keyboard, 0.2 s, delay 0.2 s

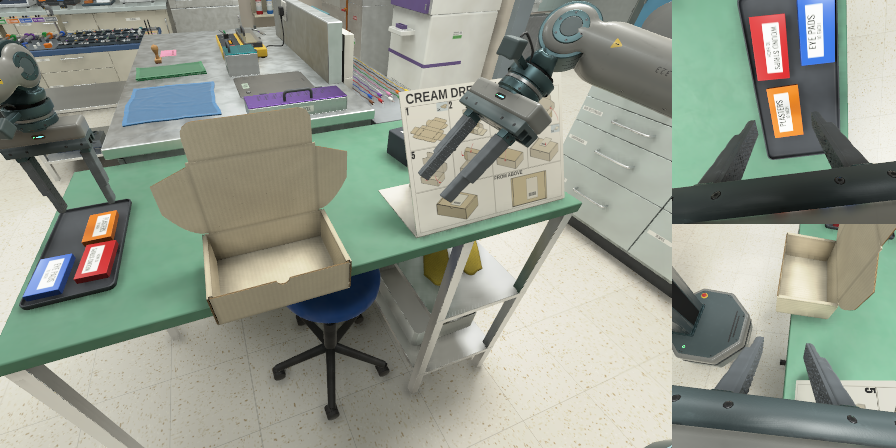R 172 306 465, -58 79 -20, -33 -1 94, 59. L -515 402 544, 0 100 1, -94 0 -35, 78. Base. Camera 489, 0 65 76, 100 0 0

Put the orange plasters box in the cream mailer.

R> s1 L> r1
